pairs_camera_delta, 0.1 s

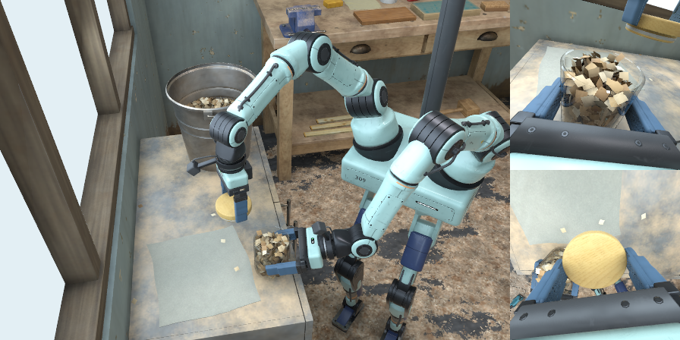R -51 83 1140, 3 77 64, -37 -59 72, 88. L 40 207 1142, -97 17 17, 2 -66 75, 90. Camera 1748, -3 -76 -64

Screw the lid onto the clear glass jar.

R: position x=+41 y=+21 z=-28 rotation rx=-0.1 ry=-4.9 rz=-4.5 grip=-10 | L: position x=+0 y=+1 z=+1 rotation rx=+0.2 ry=+0.1 rz=-0.2 grip=-10
